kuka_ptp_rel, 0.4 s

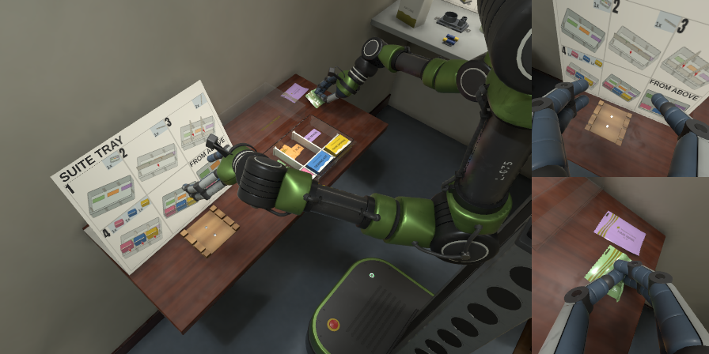R joints 14 6 69 40 -73 10, 600 -245 35, 72 9 -69, 47 -79 40, 0, tips 0 -3 145, 12 0 146, -12 10 147. L joints 30 -16 116 52 -69 55, 509 353 220, 72 26 -64, 34 -94 0, 82, tips 0 50 145, 12 -49 146, -12 -49 147. Torso joints 816. Base. Camera 56 664 895, 40 -47 -79, -74 -67 2

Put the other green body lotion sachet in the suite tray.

R: PTP_REL {A1 -4.20, A2 -4.31, A3 15.13, A4 -1.36, A5 -5.28, A6 11.13}
L: PTP_REL {A1 -0.10, A2 0.06, A3 -0.08, A4 -0.06, A5 0.07, A6 0.06}
L: GRIP(81.7)
